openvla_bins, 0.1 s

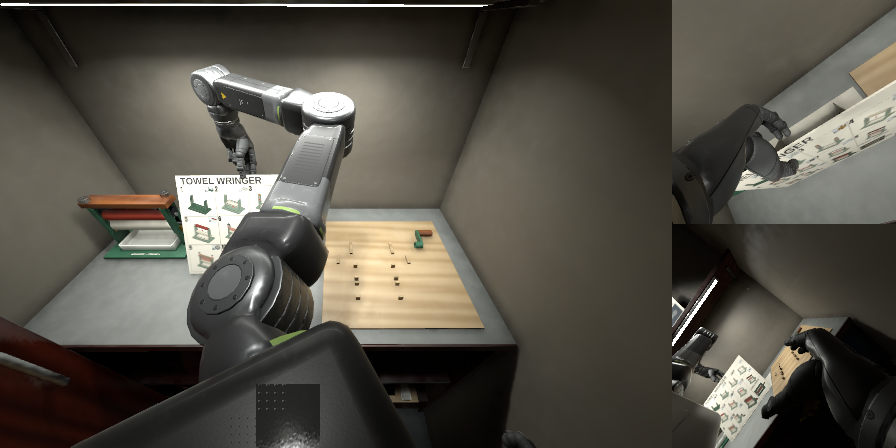R 197 311 260, -68 -53 51, 73 -47 49, 96, tips 15 -12 123, 21 106 124, 4 106 125, -13 107 122, -28 104 102. L -259 -144 649, 2 98 21, 4 21 -98, 39, tips 15 -19 124, 24 -71 125, 6 -75 125, -10 -40 66, -21 -39 59. Base. Head 63 41. Camera 587, 0 -75 -66

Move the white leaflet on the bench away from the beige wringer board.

128 128 128 128 128 128 255 128 128 128 128 128 128 128 128 128 128 128 128 128 128 128 128 129 128 128 128 128 88 128 131 128 128 128 128 128 131 128 128 128 128 128 128 128 128 128 128 128 128
